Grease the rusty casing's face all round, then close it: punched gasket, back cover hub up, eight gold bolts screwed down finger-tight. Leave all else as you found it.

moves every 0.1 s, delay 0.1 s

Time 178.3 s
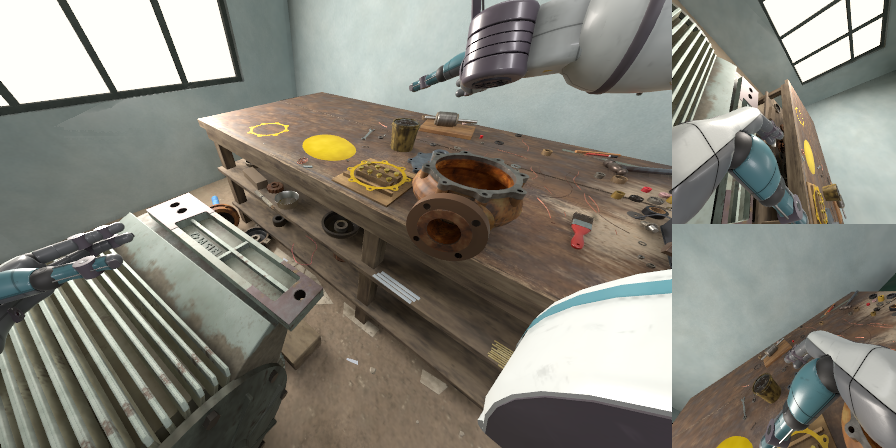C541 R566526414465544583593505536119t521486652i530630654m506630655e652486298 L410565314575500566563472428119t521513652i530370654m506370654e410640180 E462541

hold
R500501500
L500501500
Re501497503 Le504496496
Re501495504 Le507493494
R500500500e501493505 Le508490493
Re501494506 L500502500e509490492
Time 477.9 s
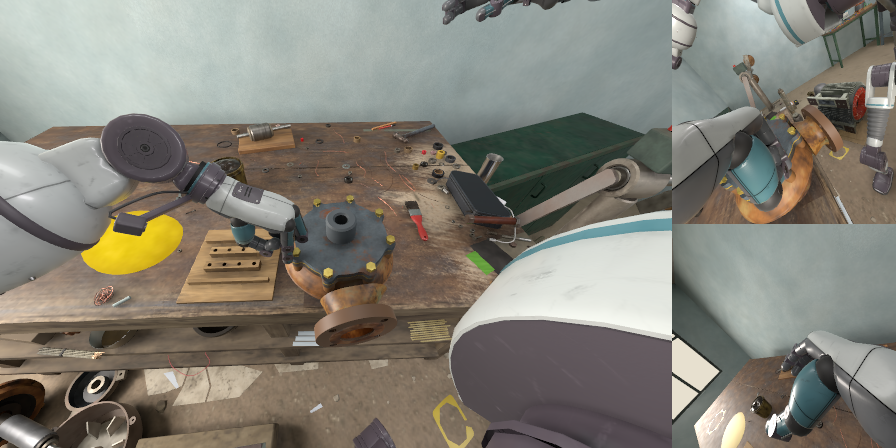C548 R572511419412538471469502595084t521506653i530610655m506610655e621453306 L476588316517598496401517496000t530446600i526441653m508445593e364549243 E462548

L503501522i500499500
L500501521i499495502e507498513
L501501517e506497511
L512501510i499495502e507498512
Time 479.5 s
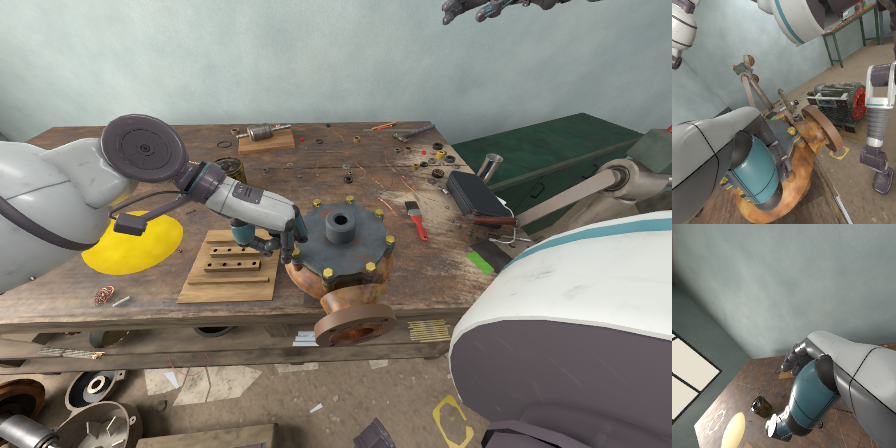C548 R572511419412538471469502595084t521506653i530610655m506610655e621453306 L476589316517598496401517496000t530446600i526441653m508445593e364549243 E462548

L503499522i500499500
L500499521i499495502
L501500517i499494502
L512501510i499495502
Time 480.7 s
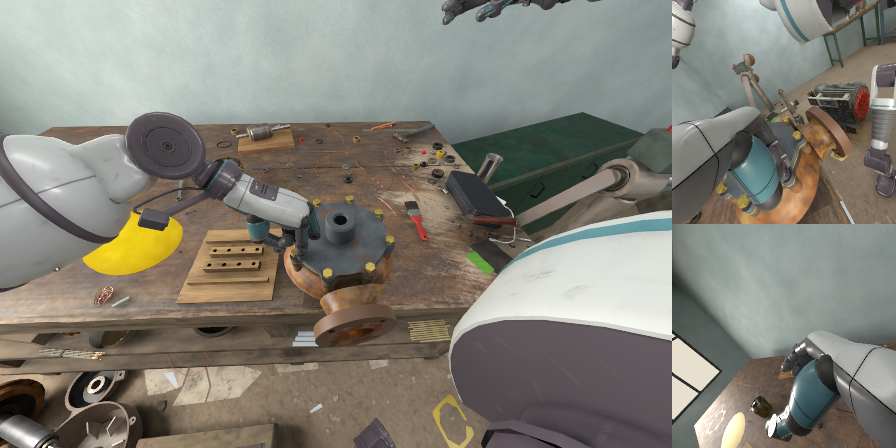C548 R572512419412538471469502595084t521506653i530610655m506610655e621453306 L481589315516599496401516496000t530445600i525438654m508445593e365549245 E462548

L480500498i501504499e492500485
L485500505i500501500e497499494
L496501511e503499506
L503501518e508500515
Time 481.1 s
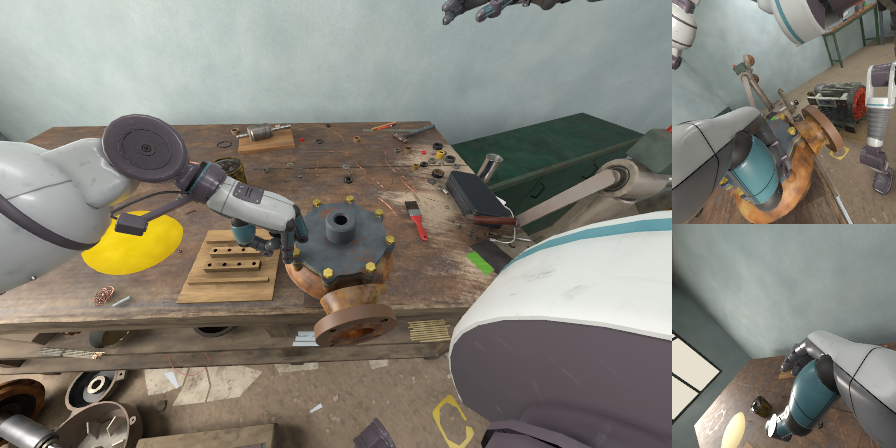C548 R572512419412538471469502595084t521506653i530610655m506610655e621453306 L476589316517598496401517496000t530446600i526441653m508445593e364549243 E462548

L502500522e508500515
L500499522i499494502e507500513
L501500517e506500511
L511501510i499493503e507499512
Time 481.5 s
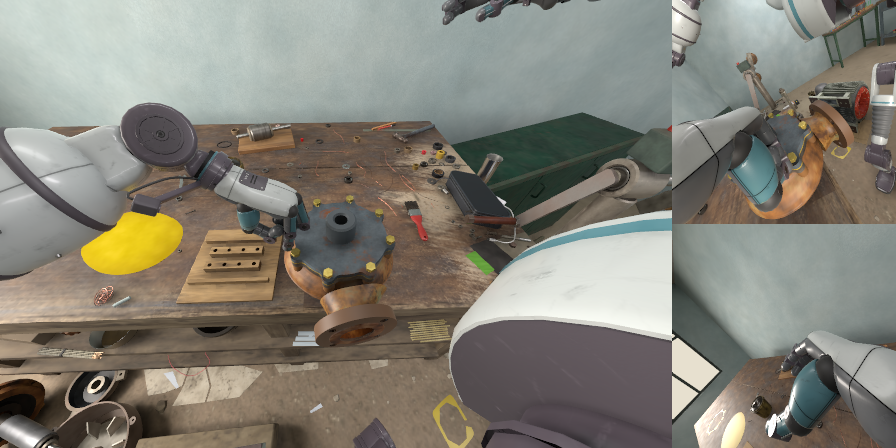C548 R572512419412538471469502595084t521506653i530610655m506610655e621453306 L476588323517598495401517496000t530446600i526441653m508445593e366549248 E462548

L520500504i500499500e509498514
L518500500e507499511
L508500500e502500504
L501500500i500499500
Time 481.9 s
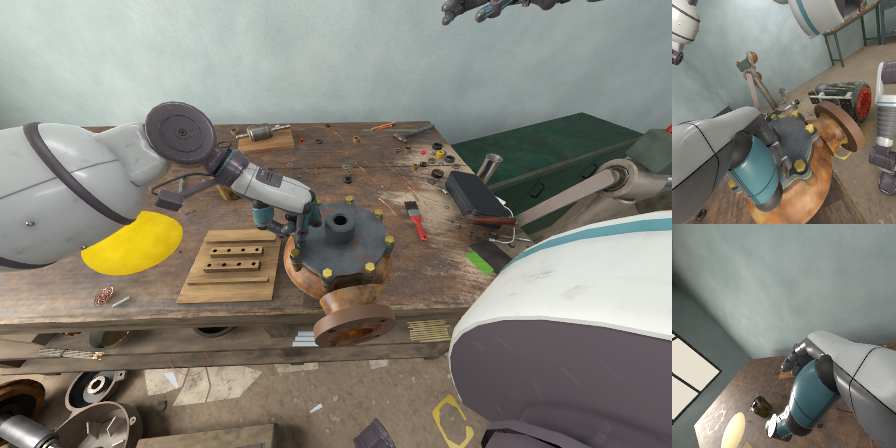C548 R572512419412538471469502595084t521506653i530610655m506610655e621453306 L482589324516599495401516496000t530446600i526441653m508445593e368549252 E462548

hold
hold
L498500494
L496500488
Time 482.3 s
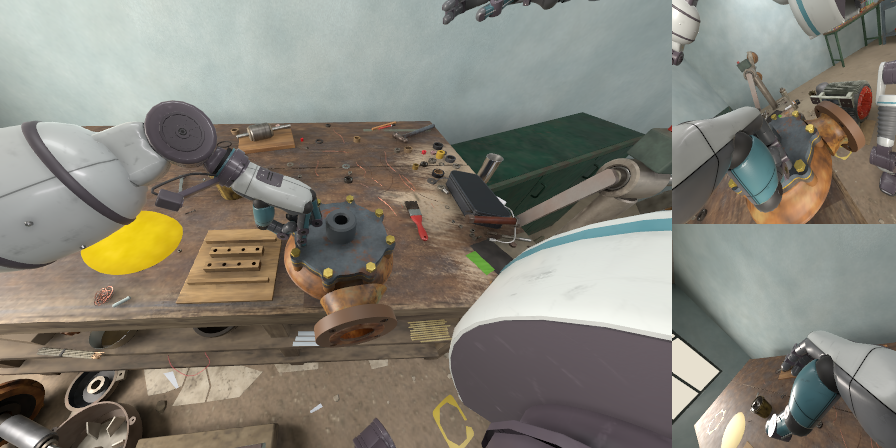C548 R572511419412538471469502595084t521506653i530610655m506610655e621453306 L481588324517599495401516496000t530446600i526441653m508445593e368549251 E462548

L496500482
L498500479
L500501477i500504499e493498488
L499500481i501506498e494496490
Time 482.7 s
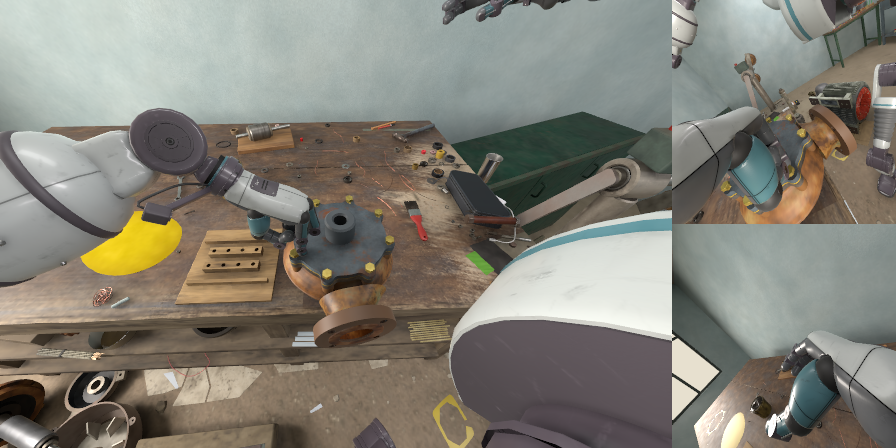C548 R572512419412538471469502595084t521506653i530610655m506610655e621453305 L481589316517599496401516496000t530446600i525437654m508445593e365549246 E462548

L488499489e493498487
L479500497e492503484
L485501506e497501494
L497501512i500499501
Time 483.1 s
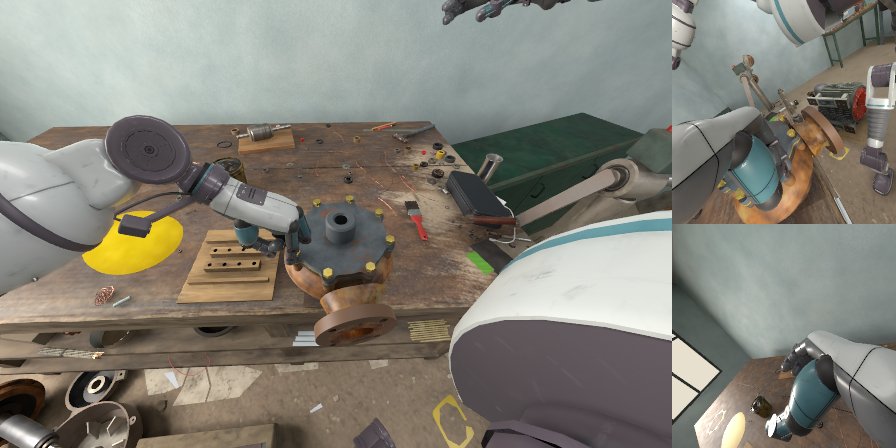C548 R572512419412538471469502595084t521506653i530610655m506610655e621453306 L476589315517598496402517496000t530445600i526441653m508445593e363549241 E462548

L504500518
L502500521i499497501
L499499521i499494502
L501500517i498493503
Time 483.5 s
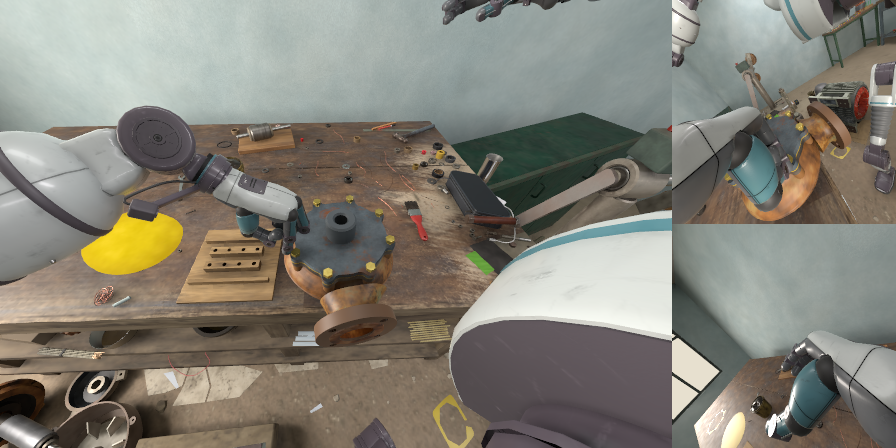C548 R572511419412538471469502595084t521506653i530610655m506610655e621453306 L476588322517598495401517496000t530446600i527445652m508445593e366549247 E462548

L511501510
L520501503i500499500
L516500494i500501500e503497505
L503500488i500501500e496496494
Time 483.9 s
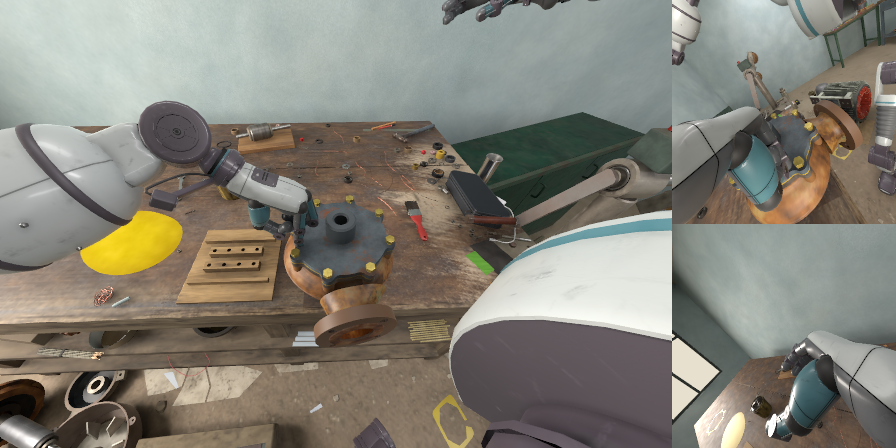C548 R572512419412538471469502595084t521506653i530610655m506610655e621453306 L481589323516599495401516496000t530446600i526440654m508445593e368549251 E462548

L497499483e492497487
L498500479e492501486
L501501478e493500488
L499501482i501507498
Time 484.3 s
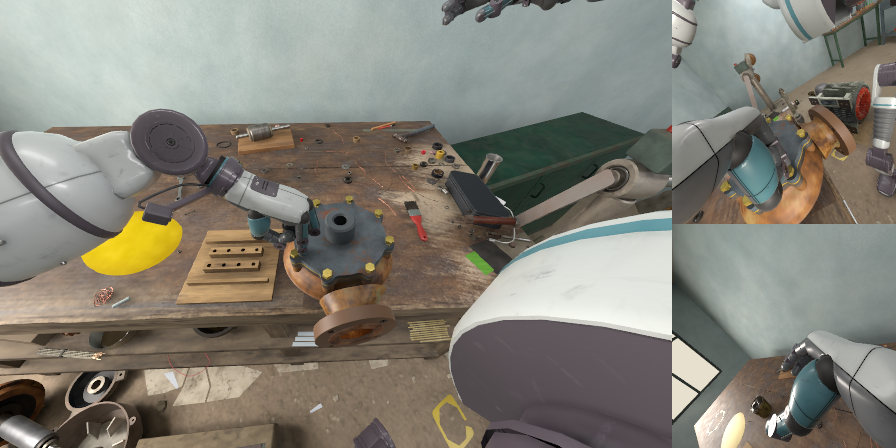C548 R572512419412538471469502595084t521506653i530610655m506610655e621454306 L481589316516599496401516496000t530445600i525437655m508445593e365549246 E462548

L488500490i501506498
L479499497i500502499
L485500505i500501500
L497500512i500498501
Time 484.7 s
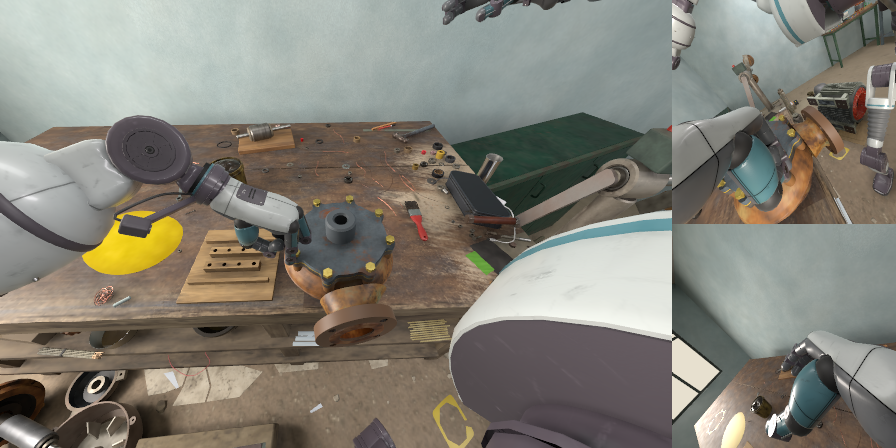C548 R572512419412538471469502595084t521506653i530610655m506610655e621453306 L476589315517598496401517496000t530446600i526442653m508445593e363549242 E462548

L504501518i500499501
L502500521e508497515
L499501521e507497513
L500501517i498493503
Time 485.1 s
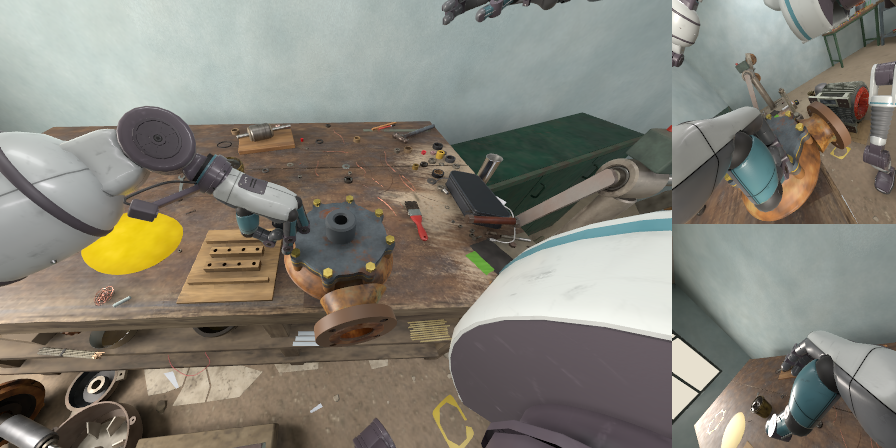C548 R572512419412538471469502595084t521506653i530610655m506610655e621453306 L476588322517598495401517496000t530446600i527445652m508445593e366549247 E462548

L511502510
L520500503i499500500
L516500494i500501500
L503499488
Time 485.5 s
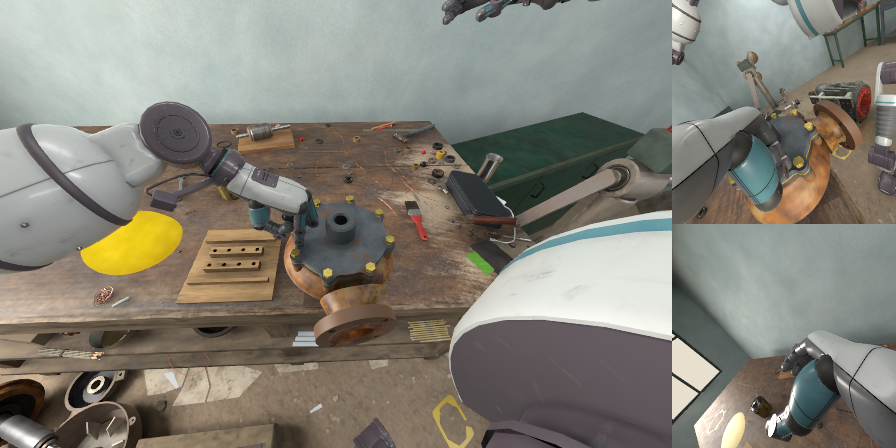C548 R572512419412538471469502595084t521506653i530610655m506610655e621453306 L481589323516599495401516496000t530446600i526440654m508445593e368549251 E462548

L497499483e492497487
L498500479e492498486
L501500478i501505499e493498488
L499501481e494500489
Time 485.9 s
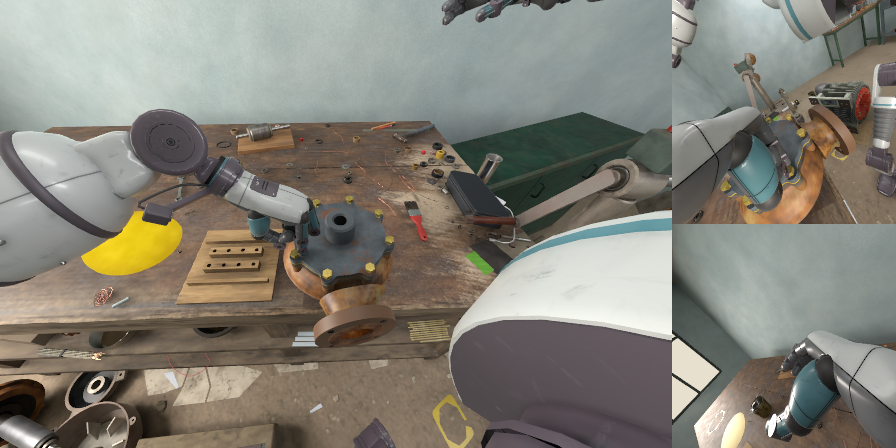C548 R572512419412538471469502595084t521506653i530610655m506610655e621454306 L481589316516599496401516496000t530445600i525436655m508445593e365549246 E462548

L488500490i501506498e493500487
L479500498i500502499e492502485
L485500506i499500500e497502494
L497500511i500499501e503501506
